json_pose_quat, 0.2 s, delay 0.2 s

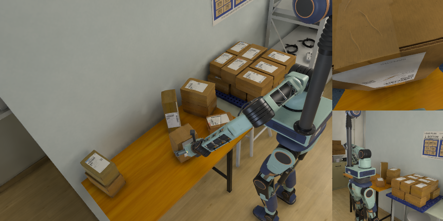R 413 423 818, 68 -18 -71, -25 -97 0, 135. Base. Camera -332 1011 2027, 60 -41 -68, -67 -72 -16
{"arm": {"position": [0.413, 0.423, 0.818], "rotation": [0.049, 0.917, -0.118, 0.378], "gripper": 0.135}, "base": [0.000, 0.000, 0.000]}

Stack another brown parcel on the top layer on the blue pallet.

{"arm": {"position": [0.413, 0.421, 0.902], "rotation": [0.050, 0.916, -0.120, 0.380], "gripper": 0.129}}
